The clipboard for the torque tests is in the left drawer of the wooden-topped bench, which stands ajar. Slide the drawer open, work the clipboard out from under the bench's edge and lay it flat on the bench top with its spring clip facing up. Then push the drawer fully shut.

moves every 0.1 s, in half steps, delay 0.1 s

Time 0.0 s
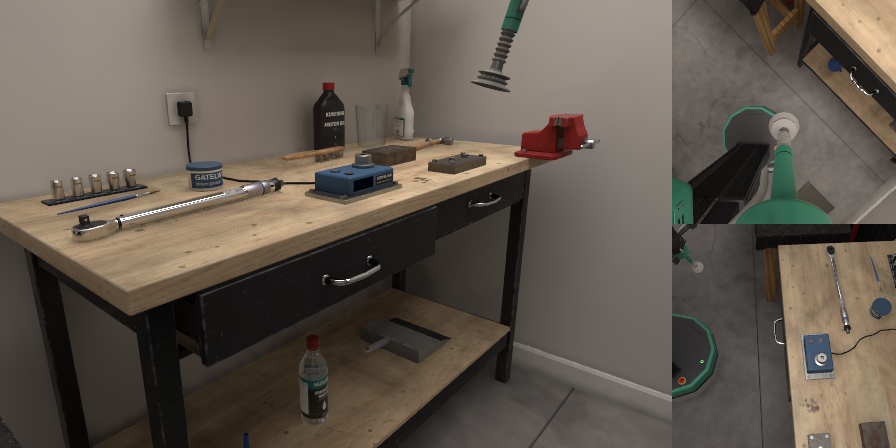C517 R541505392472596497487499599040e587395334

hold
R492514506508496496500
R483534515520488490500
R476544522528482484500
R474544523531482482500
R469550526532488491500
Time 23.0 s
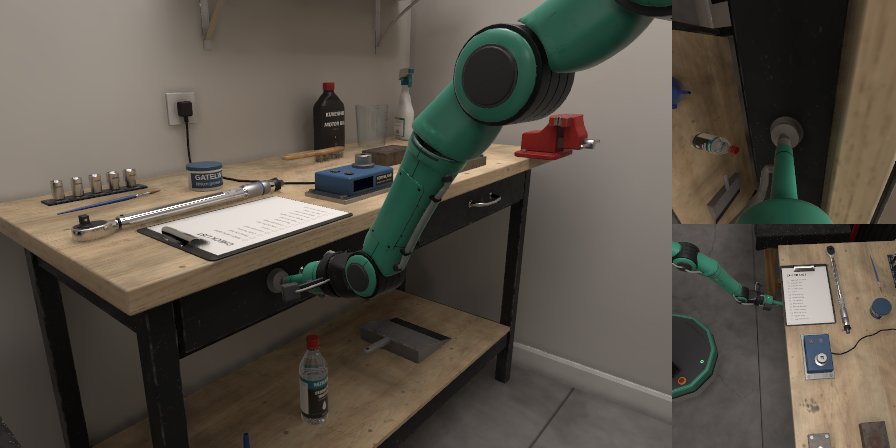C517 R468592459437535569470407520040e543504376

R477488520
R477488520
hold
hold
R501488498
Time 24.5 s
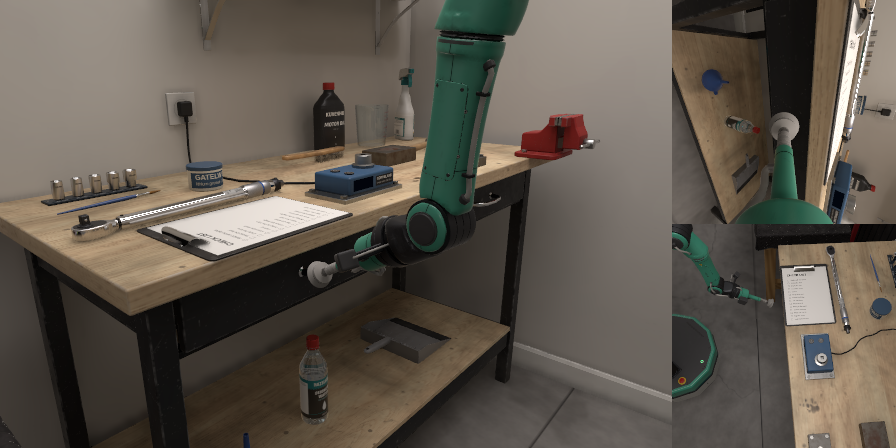C517 R493577436444554563456416532040e544463378

R512488489
hold
R500500500
hold
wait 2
R499500502
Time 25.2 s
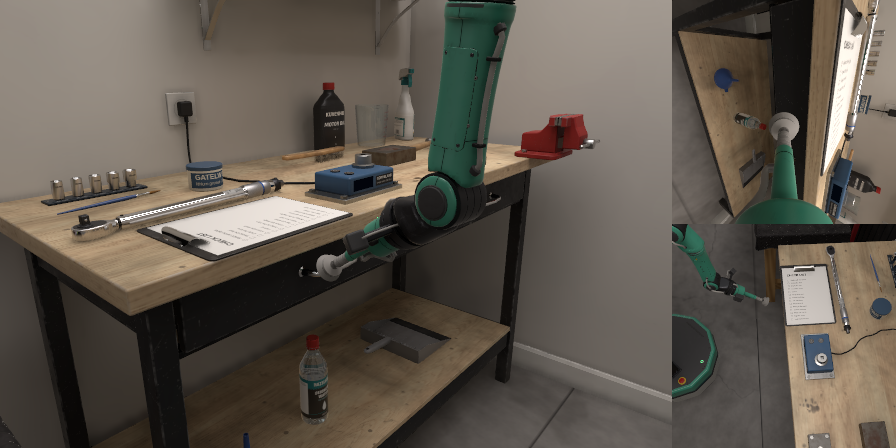C517 R495575435445556562454418534040e544460378

hold
hold
hold
hold
hold
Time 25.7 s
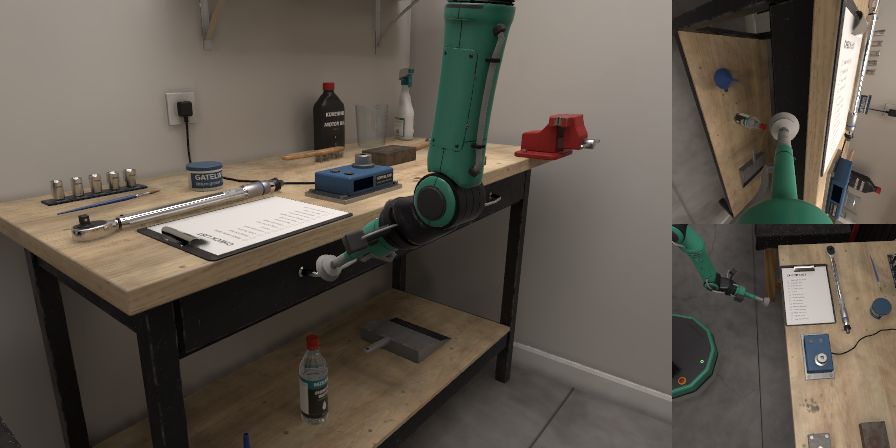C517 R494575435445556562454418534040e544460378

hold
hold
hold
hold
hold
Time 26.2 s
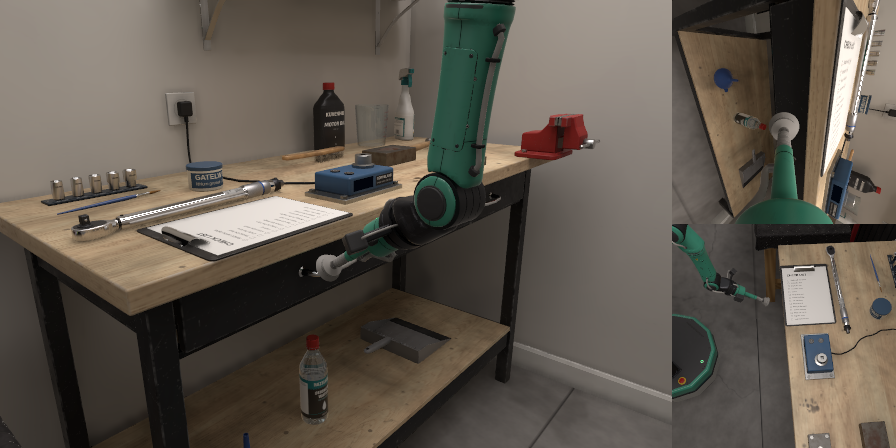C517 R494575435445556562454418534040e544460378

done
